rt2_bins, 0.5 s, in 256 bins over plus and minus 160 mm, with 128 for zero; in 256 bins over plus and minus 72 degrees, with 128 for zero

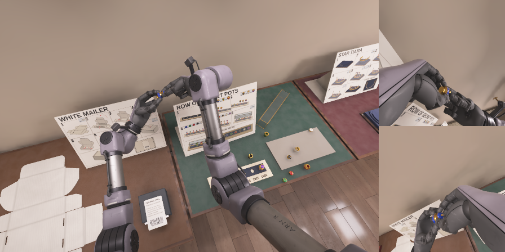R 657 -58 380, 5 89 -45, 82 -29 -50, 11, tips 15 35 124, 22 61 124, 5 60 125, -12 43 56, -28 41 51. L 658 -31 367, 1 -91 41, -100 3 8, 18, tips 15 -31 124, 22 -63 126, 5 -63 125, -12 -43 56, -28 -40 51. Base. Head -17 60. Camera 223 -20 877, 47 -15 -87, -30 -96 0

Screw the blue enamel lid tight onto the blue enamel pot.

0 128 128 128 125 169 108 255 128 129 128 128 128 128 128 127 127 128 128 128 128 128 128 128 128 128 125 97 143 248 128 129 129 128 128 128 128 127 128 128 128 128 128 128 128 128 128 128 128 128
